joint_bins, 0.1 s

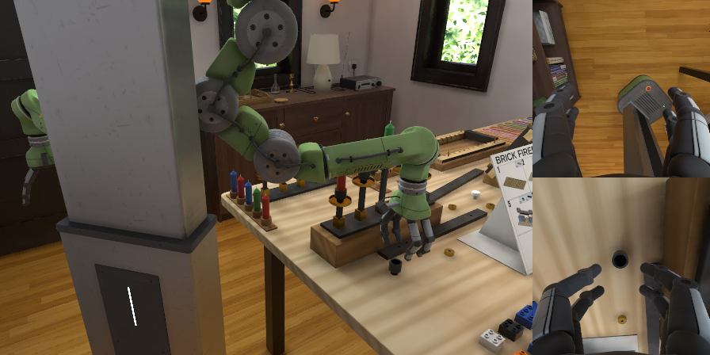R joints 70 -39 73 64 138 121 28, 193 -503 74, 0 0 -100, 76 65 0, 54, tips 18 -35 147, 18 35 146, -18 35 147, -18 -35 146. L joints 80 -43 62 93 59 -146 113, 128 464 128, 0 0 -100, 70 -71 0, 126, tips 18 74 147, 18 -74 147, -18 -74 147, -18 74 147. Torso joints 742. Base. Camera -651 -423 599, 88 27 -40, 29 -96 -2

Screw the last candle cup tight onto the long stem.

128 130 123 127 131 123 131 91 128 130 128 128 126 128 128 126 128 128 130 128 128 128 128 128 128 128 128 255 128 128 128 128 128 128 128 128 128 128 128 128 128 128 128 128
